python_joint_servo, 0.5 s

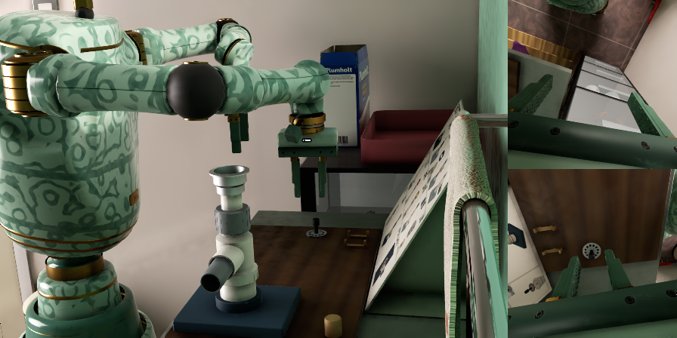R joints 99 21 -96 84 -121 101 123, 542 -82 114, -1 0 -100, -100 2 1, 36. L joints 105 53 -96 135 123 -104 115, 364 192 153, 0 0 -100, 0 100 0, 110. Torso joints 269. Base. Camera 634 -1375 514, -15 95 -26, 99 14 -6
right.servo_j([1.727, 0.362, -1.672, 1.462, -2.120, 1.757, 2.151])
right.gripper.move(0.036)
left.servo_j([1.829, 0.921, -1.674, 2.363, 2.142, -1.822, 2.012])
left.gripper.move(0.110)
torso.move(0.269)
base.move(0.000, 0.000, 0.000)

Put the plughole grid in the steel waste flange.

right.servo_j([1.664, 0.258, -1.689, 1.340, -2.136, 1.690, 2.092])
left.servo_j([1.828, 0.922, -1.674, 2.363, 2.142, -1.821, 2.011])
